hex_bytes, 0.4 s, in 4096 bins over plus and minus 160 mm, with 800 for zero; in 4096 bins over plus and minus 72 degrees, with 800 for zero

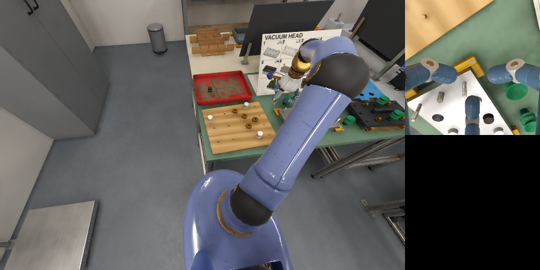R 379 547 560, -1 100 6, 77 -4 63, 38, tips 0 -27 132, 23 13 132, -23 13 132. Base. Head -9 57. Camera 635, 0 84 54, 100 0 0

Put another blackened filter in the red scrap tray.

335A607DB81E7D580DBCF800800800800800800800800800800800800800800
